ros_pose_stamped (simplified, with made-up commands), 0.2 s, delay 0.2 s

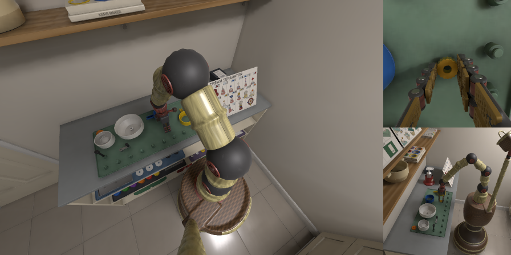R 507 -36 42, 0 0 -100, -97 25 0, 32. Base. Camera 29 146 820, 40 -35 -85, -66 -75 0
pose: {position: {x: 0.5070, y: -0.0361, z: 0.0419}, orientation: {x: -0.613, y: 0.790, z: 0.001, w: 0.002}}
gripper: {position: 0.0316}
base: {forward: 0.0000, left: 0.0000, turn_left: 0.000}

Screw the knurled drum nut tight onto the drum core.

pose: {position: {x: 0.5301, y: -0.0986, z: 0.0900}, orientation: {x: -0.613, y: 0.790, z: 0.001, w: 0.002}}
gripper: {position: 0.0196}
